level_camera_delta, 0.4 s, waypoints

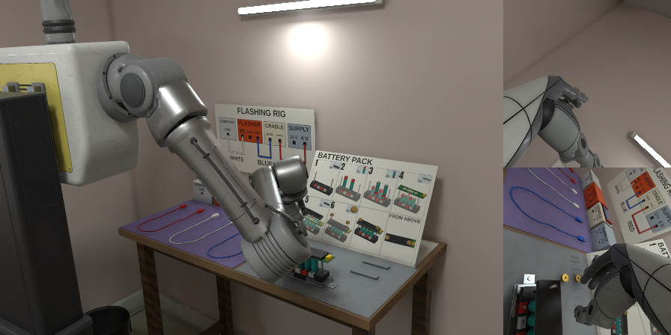R 108 537 1257, 32 95 6, -19 0 98, 36, tips 14 24 134, 26 77 135, 6 76 135, -11 44 71. L -431 54 1621, 92 -17 36, 39 36 -84, 104, tips 9 10 133, 25 -112 135, 7 -113 135, -11 -113 131. Base. Camera 662, -2 27 96, 100 6 0

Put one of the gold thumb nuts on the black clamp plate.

R500519528494446514494t500504500i500497500m500495500r500500500 L501500500500500500500 B500500500
